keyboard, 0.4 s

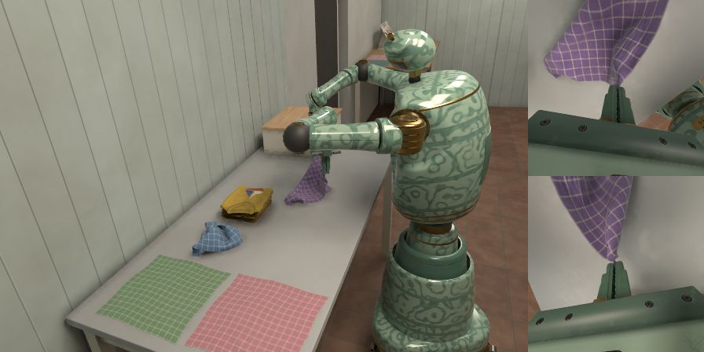R 173 649 1603, -1 100 -6, -98 0 20, 2. L 177 662 1382, 0 100 1, 100 0 6, 2. Base. Camera 1558, -4 43 90, 100 9 0

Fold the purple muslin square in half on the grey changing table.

R> d8 r50 s9 e3 z2 L> a28 r55 s9 i2 e10 x2
